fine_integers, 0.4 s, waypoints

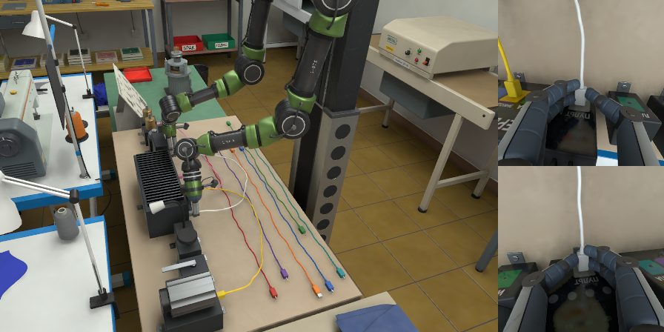R 441 -273 850, 1 15 -99, -7 99 15, 7, tips 0 -11 144, 12 12 147, -12 16 147. L 439 136 865, 0 -13 -99, 4 99 -13, 7, tips 0 13 144, 12 -9 147, -12 -13 146. Base. Camera 630 1125 1768, -30 -76 -58, -94 34 4
44099,-27292,84983,-1032,31196,2417,737,0,-1066,14440,1152,1193,14667,-1151,1570,14712,43878,13589,86495,-674,-31329,2080,745,0,1328,14383,1151,-923,14661,-1152,-1332,14631,0,0,0

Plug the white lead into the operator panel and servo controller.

43647,-27231,84995,-912,31004,2398,0,0,862,13484,1152,-452,13944,-1152,-285,13978,43339,13536,86508,-643,-31493,2115,0,0,-489,13505,1151,760,13849,-1151,274,13927,222,1,7
